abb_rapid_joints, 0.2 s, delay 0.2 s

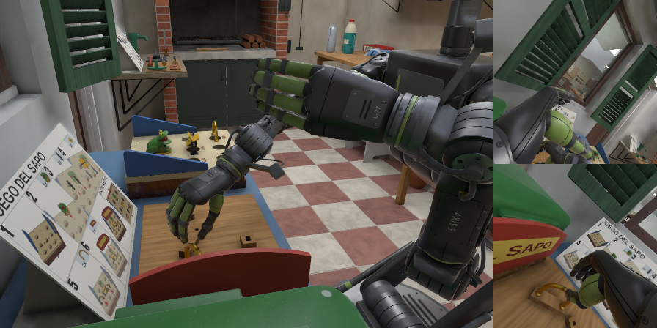R joints 73 -1 -77 63 30 -50 49, 643 140 109, 29 14 -95, 85 42 32, 26, tips 15 27 125, 21 67 126, 4 67 126, -13 68 122, -28 70 109. L joints 43 21 28 108 80 -82 48, 492 267 429, 19 -98 -5, -94 -17 -29, 96, tips 15 12 123, 21 -106 124, 4 -106 125, -13 -107 122, -28 -104 102. Torso joints 306. Base. Camera 660 710 518, -19 -89 -41, -98 21 1
T_ROB_R: MoveAbsJ [72.7,-1.1,-77.2,62.6,29.7,-49.8,48.9], vmax, fine, tool0;
T_ROB_R: g_MoveTo 25.7;
T_ROB_R: Set_thumb [14.7,26.6,124.5];
T_ROB_R: Set_index [20.7,67.0,125.8];
T_ROB_R: Set_middle [3.7,67.4,125.7];
T_ROB_R: Set_ring [-12.7,67.9,122.0];
T_ROB_R: Set_little [-27.7,69.9,109.5];
T_ROB_L: MoveAbsJ [43.3,20.7,28.0,108.0,79.7,-82.5,48.4], vmax, fine, tool0;
T_ROB_L: g_MoveTo 96.0;
T_ROB_L: Set_thumb [15.0,12.0,123.1];
T_ROB_L: Set_index [21.1,-105.6,124.2];
T_ROB_L: Set_middle [4.0,-106.2,125.3];
T_ROB_L: Set_ring [-12.6,-106.9,121.5];
T_ROB_L: Set_little [-28.1,-104.4,102.2];
Set_torso [305.7];
Set_base [0.0,0.0,0.0];

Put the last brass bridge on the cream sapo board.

T_ROB_R: MoveAbsJ [70.9,-1.3,-79.9,60.8,27.7,-46.3,50.8], vmax, fine, tool0;
T_ROB_R: g_MoveTo 25.6;
T_ROB_R: Set_middle [3.8,68.1,125.7];
T_ROB_R: Set_ring [-12.6,68.7,121.9];
T_ROB_R: Set_little [-27.5,69.5,109.4];
T_ROB_L: MoveAbsJ [43.2,20.7,28.1,108.1,79.8,-82.4,48.4], vmax, fine, tool0;
